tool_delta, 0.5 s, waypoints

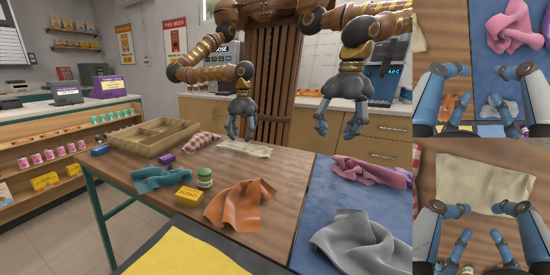R 158 303 818, 0 100 0, 40 0 -91, 66, tips 0 -43 179, 42 0 179, 0 43 179, -42 0 179. L 422 202 579, 0 100 0, 98 0 19, 70, tips 0 45 179, 45 0 179, 0 -45 179, -44 0 179. Base. Camera 391, -1 36 93, 100 2 0

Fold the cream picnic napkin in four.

R495501499500500523499i500500500m500500500r500500500 L500500500500500500499t500500500i500500500m500500500r500500500 B500500500
